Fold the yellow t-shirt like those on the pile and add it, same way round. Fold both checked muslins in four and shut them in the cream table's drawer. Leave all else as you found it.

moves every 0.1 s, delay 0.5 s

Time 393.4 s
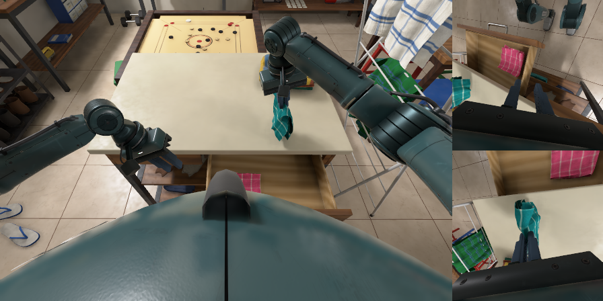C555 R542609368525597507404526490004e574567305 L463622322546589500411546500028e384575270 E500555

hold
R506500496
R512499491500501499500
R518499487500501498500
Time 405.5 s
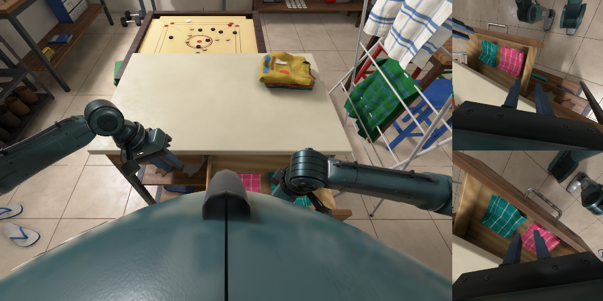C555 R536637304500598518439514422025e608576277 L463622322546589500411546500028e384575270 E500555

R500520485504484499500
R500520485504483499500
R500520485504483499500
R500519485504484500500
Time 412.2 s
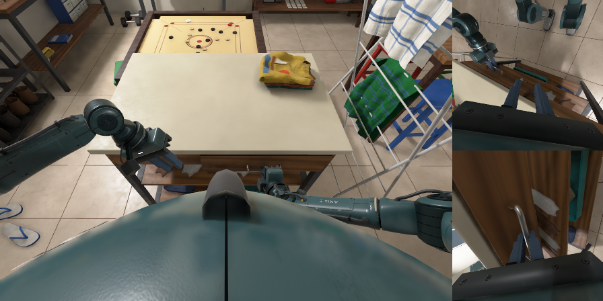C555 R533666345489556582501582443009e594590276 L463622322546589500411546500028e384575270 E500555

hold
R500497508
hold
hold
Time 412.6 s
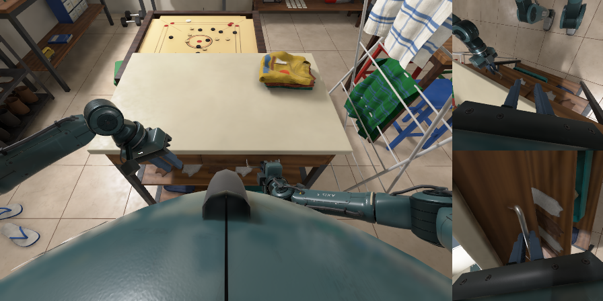C555 R533666351489556582501582443009e592590278 L463622322546589500411546500028e384575270 E500555

R500497509
R500497511
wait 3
R500497508502501500517
R500497505
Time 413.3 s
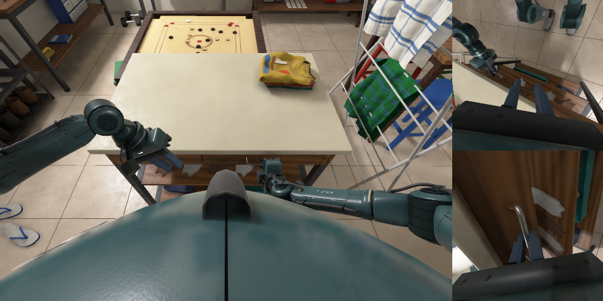C555 R533666352489556582501582443009e591590279 L463622322546589500411546500028e384575270 E500555

R500498504
hold
hold
hold
hold
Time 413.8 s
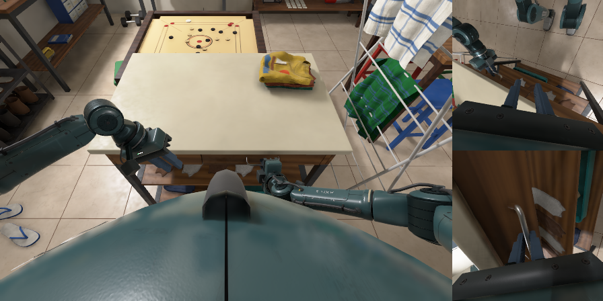C555 R533665353489555583500583444020e591590278 L463622322546589500411546500028e384575270 E500555

R502495494e506496500
R503490487e511494498
R503487479
R502485475
R503483473
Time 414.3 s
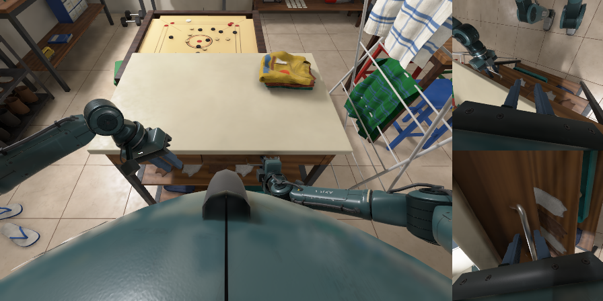C555 R533665353489555583500583445026e591590278 L463622322546589500411546500028e384575270 E500555

R504482474499500500500
R506481475496499499500
R507481476494499497500
R508481477494499497500
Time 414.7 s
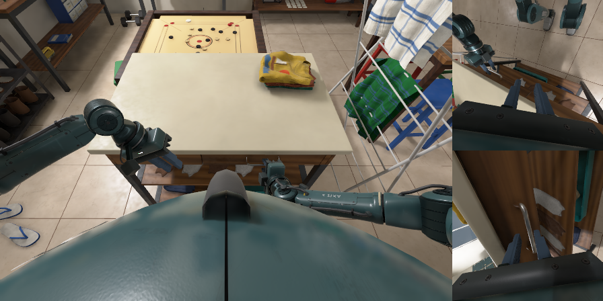C555 R534659344490555583500583445026e597587276 L463622322546589500411546500028e384575270 E500555

R508481476494499498500e516484497
R508480476493499497500
R507481478493499497500
R505485482495499498500
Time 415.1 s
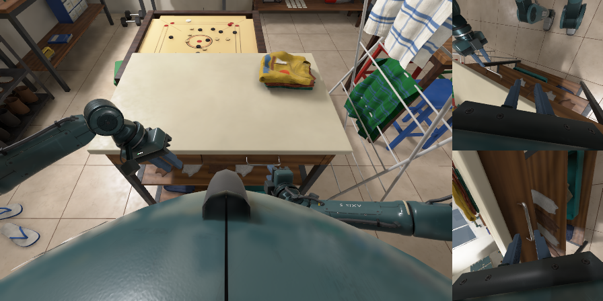C555 R536651333490560580502580440026e606583272 L463622322546589500411546500028e384575270 E500555

R504490488497500499500
R502496494498500499500
hold
R500500500
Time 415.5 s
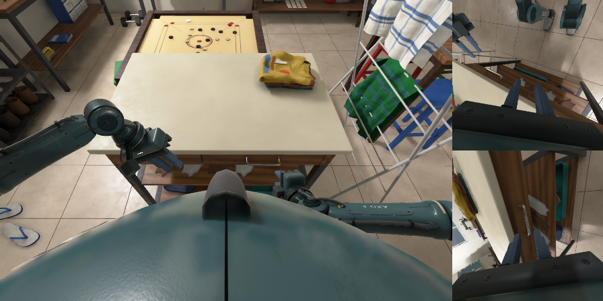C555 R540642322492568573506573432026e613576270 L463622322546589500411546500028e384575270 E500555

hold
hold
hold
hold
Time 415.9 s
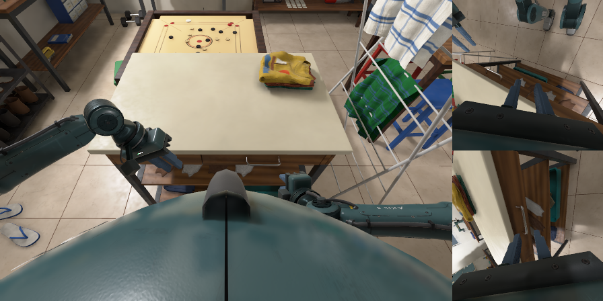C555 R541639319492570571508571430026e614574269 L463622322546589500411546500028e384575270 E500555

hold
hold
hold
hold
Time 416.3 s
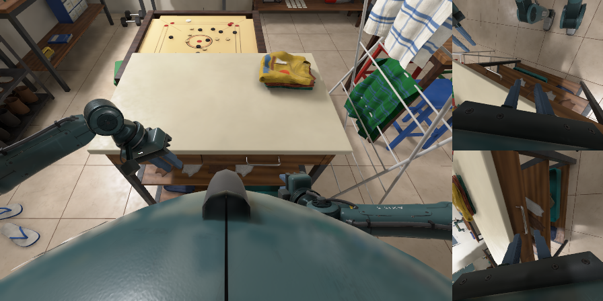C555 R541639319492570571508571430026e614574269 L463622322546589500411546500028e384575270 E500555

hold
hold
hold
hold
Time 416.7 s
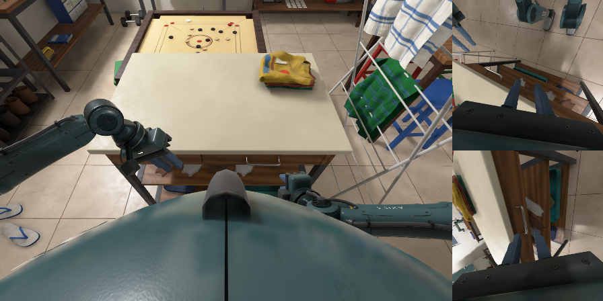C555 R541639319492570571508571430026e614574269 L463622322546589500411546500028e384575270 E500555

done
